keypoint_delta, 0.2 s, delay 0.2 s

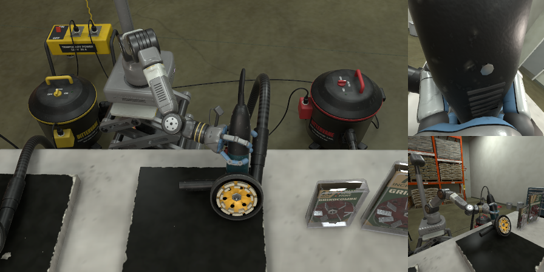R 78 853 624, 93 7 -35, -35 40 -85, 64, tips 0 -40 122, 25 0 118, 0 37 120, -31 0 120. Camera 1803, -5 78 62, 100 6 0

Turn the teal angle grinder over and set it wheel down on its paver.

R543464536488504456491527509t500521495i472500486m500463485r532504486
